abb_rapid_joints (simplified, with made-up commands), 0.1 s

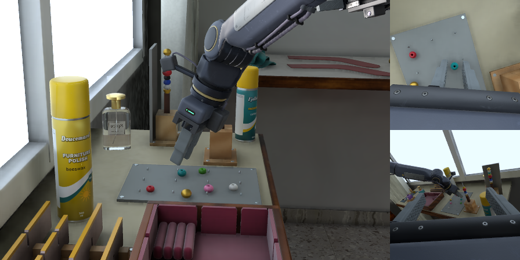R joints 76 -3 -6 140 64 93 39, 278 -301 310, 84 54 -7, 50 -82 -28, 110. L joints -5 67 25 79 108 -39 45, 604 -27 47, 36 -15 -92, -39 -92 0, 26. Torso joints 498. Camera 561 888 374, 2 -96 -29, -100 -3 2
T_ROB_R: MoveAbsJ [75.7,-3.0,-5.6,139.8,64.4,93.1,38.8], v10, fine, tool0;
T_ROB_R: g_MoveTo 110.0;
T_ROB_L: MoveAbsJ [-4.7,67.1,25.4,78.7,107.8,-39.5,44.5], v10, fine, tool0;
T_ROB_L: g_MoveTo 25.8;
Set_torso [498.0];

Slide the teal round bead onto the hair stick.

T_ROB_L: MoveAbsJ [-4.8,67.9,24.9,78.5,107.2,-38.8,45.1], v40, fine, tool0;
